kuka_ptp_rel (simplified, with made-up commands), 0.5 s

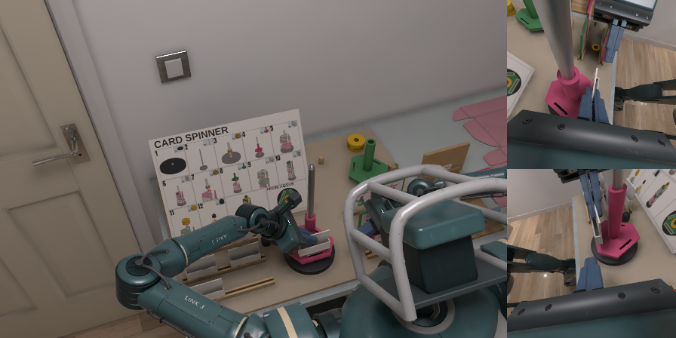R joints 95 56 -114 120 -53 30 -57, 379 -66 117, 0 79 -61, 100 0 0, 0. L joints 99 48 -110 115 -63 35 -40, 406 40 136, 1 -71 -71, -100 -1 -1, 2. Torso joints 360. Base. Camera -299 335 1202, 67 -15 -73, -29 -96 -6

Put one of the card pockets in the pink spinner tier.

R: PTP_REL {A1 -0.06, A2 0.04, A3 0.05, A4 -0.04, A5 0.07, A6 0.05, A7 -0.10}
R: GRIP(0.5)
L: PTP_REL {A1 -0.45, A2 -1.11, A3 -0.17, A4 -0.50, A5 -0.64, A6 -0.71, A7 0.64}
L: GRIP(0.0)
